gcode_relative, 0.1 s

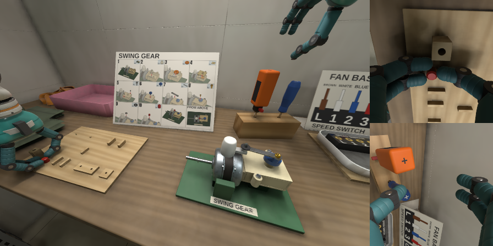R 602 -233 299, 64 4 -77, 77 2 64, 67, tips 0 -43 145, 12 42 147, -12 42 147. L 397 427 12, 0 0 -100, 98 -18 0, 8, tips 0 15 130, 12 -7 131, -12 -13 131. Base. Head 5 32. Camera 197 8 287, 84 8 -53, 9 -100 0

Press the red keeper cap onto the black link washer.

T1 G91 G1 X0.0 Y0.0 Z0.0 A0.0 B0.0 C0.0 S67.5
T2 G91 G1 X0.0 Y-0.4 Z2.6 A0.0 B0.0 C0.0 S3.5
T2 M100 (thumb) 0.0 -2.0 -0.5
T2 M100 (index) 0.0 -1.8 -0.5
T2 M100 (middle) 0.0 2.0 -0.3
